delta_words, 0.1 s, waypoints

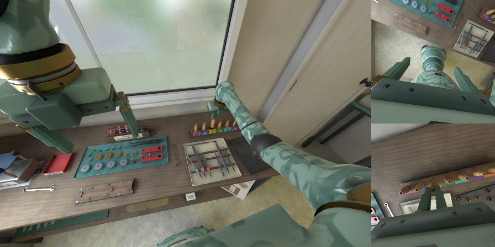R 173 509 535, -3 98 19, 99 0 17, 12. L -162 193 144, 1 100 1, 95 -1 31, 110. Base. Camera 1349, 0 73 69, 100 0 0

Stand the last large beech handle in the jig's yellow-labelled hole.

R left 1 down 3 near 1 tipaway 0 close 12 L right 0 tipaway 0 B500500500
